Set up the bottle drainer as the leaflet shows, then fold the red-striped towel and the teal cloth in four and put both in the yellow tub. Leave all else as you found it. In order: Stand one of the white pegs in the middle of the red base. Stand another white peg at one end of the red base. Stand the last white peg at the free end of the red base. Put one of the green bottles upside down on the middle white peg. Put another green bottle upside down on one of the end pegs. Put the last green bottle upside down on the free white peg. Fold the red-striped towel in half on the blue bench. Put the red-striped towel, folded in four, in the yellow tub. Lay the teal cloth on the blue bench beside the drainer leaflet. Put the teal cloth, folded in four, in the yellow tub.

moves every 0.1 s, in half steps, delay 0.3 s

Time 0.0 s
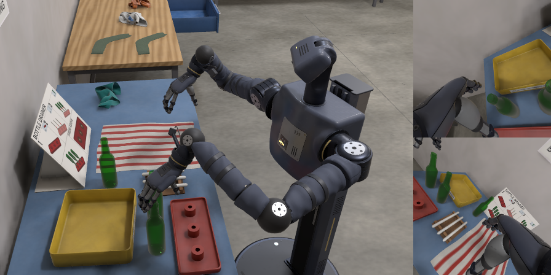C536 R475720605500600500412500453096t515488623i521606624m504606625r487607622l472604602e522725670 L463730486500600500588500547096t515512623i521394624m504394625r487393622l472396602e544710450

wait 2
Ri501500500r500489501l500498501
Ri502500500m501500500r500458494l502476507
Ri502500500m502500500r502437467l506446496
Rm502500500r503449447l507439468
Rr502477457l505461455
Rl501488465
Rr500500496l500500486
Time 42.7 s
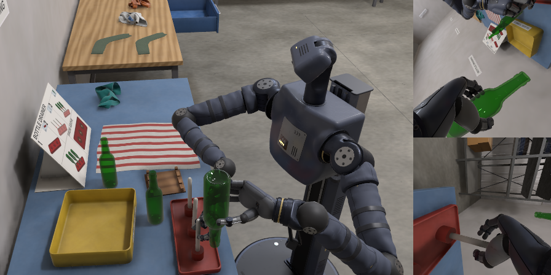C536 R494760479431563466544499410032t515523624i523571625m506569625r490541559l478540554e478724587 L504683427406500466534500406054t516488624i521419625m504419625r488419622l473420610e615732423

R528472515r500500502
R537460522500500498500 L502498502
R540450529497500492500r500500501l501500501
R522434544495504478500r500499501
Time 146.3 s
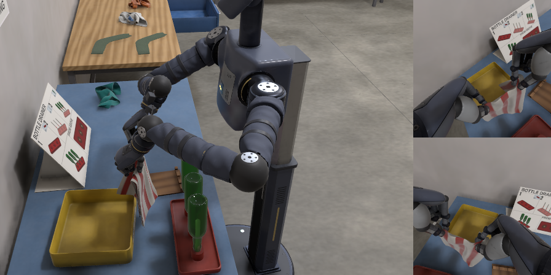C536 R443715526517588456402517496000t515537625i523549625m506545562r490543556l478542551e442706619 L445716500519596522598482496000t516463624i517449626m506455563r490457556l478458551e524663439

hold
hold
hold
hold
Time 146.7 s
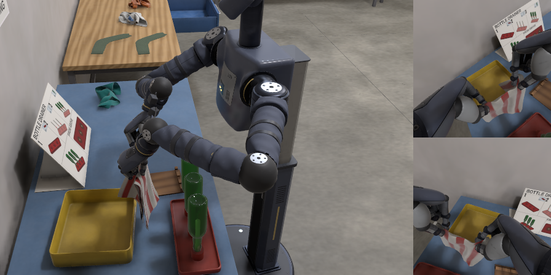C536 R444715524519588456402517493000t515537625i523549625m506545562r490543556l478542551e441706616 L447715498518596523598482498000t516463624i517449626m506455563r490457556l478458551e527663439

hold
hold
hold
hold
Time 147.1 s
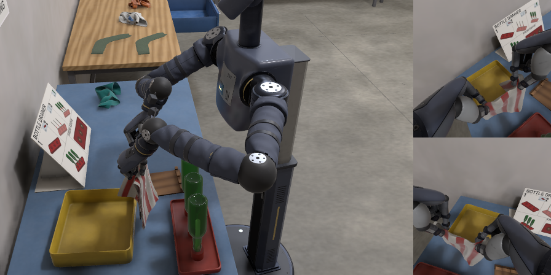C536 R444715524519588456402518494000t515537625i523549625m506545562r490543556l478542551e441706616 L446716498518596523598482498000t516463624i517449626m506455563r490457556l478458551e527663439

hold
hold
hold
hold
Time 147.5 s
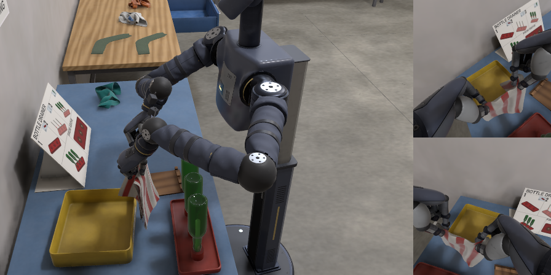C536 R444715524519588456402518494000t515537625i523549625m506545562r490543556l478542551e441706616 L446715498518596523598482498000t516463624i517449626m506455563r490457556l478458551e527663439

hold
hold
hold
hold
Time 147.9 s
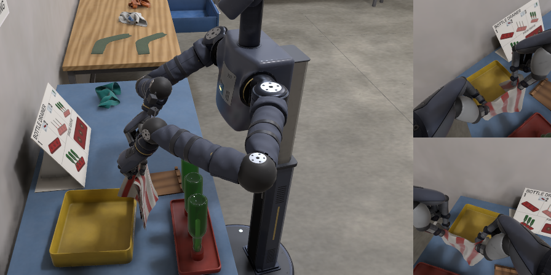C536 R444715524519588456402518494000t515537625i523549625m506545562r490543556l478542551e441706616 L446715498518596523598482498000t516463624i517449626m506455563r490457556l478458551e527663439

hold
hold
hold
hold
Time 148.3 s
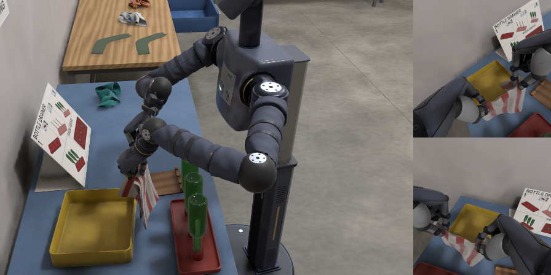C536 R444715524519588456402518494000t515537625i523549625m506545562r490543556l478542551e441706616 L446715498518596523598482498000t516463624i517449626m506455563r490457556l478458551e527663439

hold
hold
hold
hold
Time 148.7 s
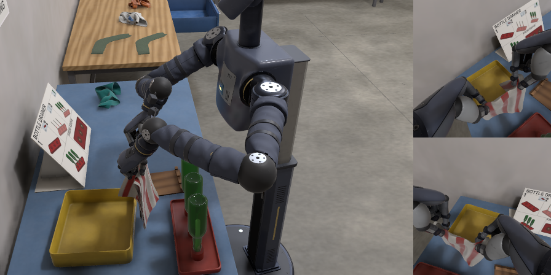C536 R444715524519588456402518494000t515537625i523549625m506545562r490543556l478542551e441706616 L446715498518596523598482498000t516463624i517449626m506455563r490457556l478458551e527663439

R506518499500500502500e497496508 L506518501500500502500
R512538501501500506500e494494517 L512538501499498504500
R518554500499498508500e502508518 L518554498499498508500
R518564500499498508500e512524517 L520564498499498510500
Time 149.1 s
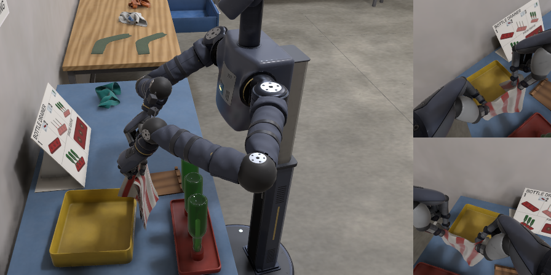C536 R444716524518588456402517494000t515537625i523549625m506545562r490543556l478542551e441706616 L446716498518596523598482498000t516463624i517449626m506455563r490457556l478458551e527663439

R508570497499498510500e516528516 L508568497499498510500
R490566497499498512500e520532516 L492566499501498512500
R468558498501500512500e516526516 L469556498501500512500
R449546496501500512500e508510515 L449546496501500512500
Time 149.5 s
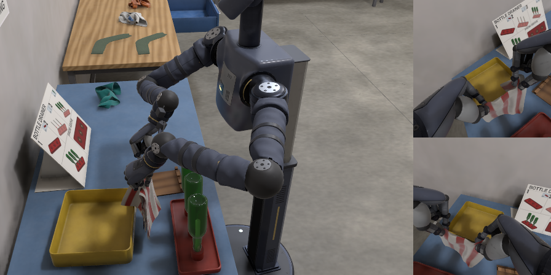C536 R448728524513589456401511493000t515537625i523549625m506545562r490543556l478542551e441708620 L450729498512597522599488499000t516463624i517449626m506455563r490457556l478458551e532667438

R439538495501500512500e500498514 L439538493501498512500
R437534496501500512500t502516494i497484492e497496510 L437534496502500514500
R439532497501500512500t503519493i498481491e497498508 L439532495502500514500
R439534497501500512500t503521492i499479490e499498504 L441534495501500512500
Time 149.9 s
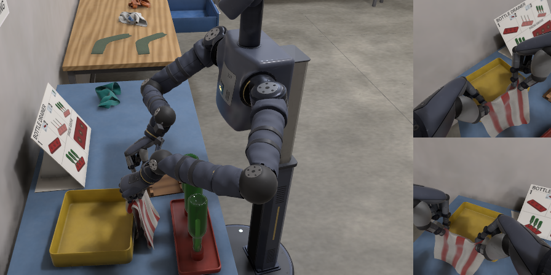C536 R439740523505590457400502492000t514537625i523549625m506545562r490543556l478542551e444712623 L441740497503597523600497500000t516463624i517449626m506455563r490457556l478458551e529672439

R441538495501500512500t505524491i503475488e500500502 L441538495501500512500
R441540497501502510500t507526489i505473486e502502498 L441542495501500510500
R445544497501502510500t507528488i505473485e503504496 L443544495501498510500
R445544497499500510500 L445544495499498510500
